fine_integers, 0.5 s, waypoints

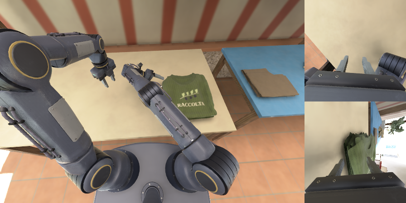R 592 -41 86, 6 -87 -49, 3 -49 87, 70. L 473 236 222, 0 0 -100, 86 -52 0, 44. Base. Camera 42 2 733, 52 0 -86, 1 -100 0
59192,-4107,8646,20829,683,408,6971,47251,23575,22216,27358,15409,-50,4361,0,0,0

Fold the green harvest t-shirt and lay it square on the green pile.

59378,-7747,6420,20453,647,455,6971,47254,23573,22211,27359,15409,-54,4362,1,0,2
